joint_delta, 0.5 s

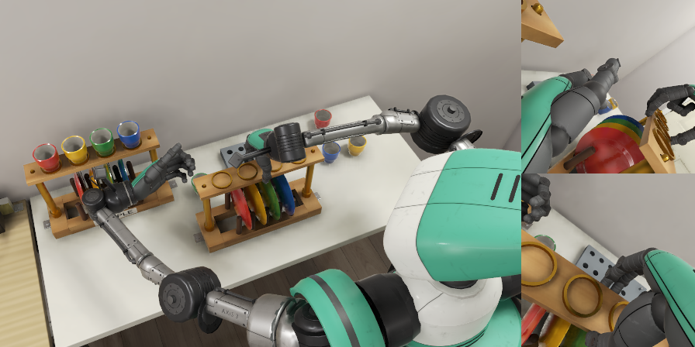R joints 106 -1 -84 86 61 -95 84, 481 152 1050, 1 -1 -100, 100 0 1, 51, tips 15 12 124, 24 78 126, 7 78 125, -10 42 56, -22 42 51. L joints 61 38 -21 35 129 -106 -2, 536 302 1015, -55 -83 0, -83 55 0, 0, tips 64 -95 80, 23 -80 105, 5 -84 111, -13 -78 106, -32 -69 91. Torso joints 236. Base. Camera -158 435 1946, 55 -25 -80, -39 -92 2

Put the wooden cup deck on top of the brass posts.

R505500508498505495493504t500498500i500502500m500503500r500499500l500500500 L499500500501500500500500t500500500i500500500m500500500r500501500l500500500 B500500500
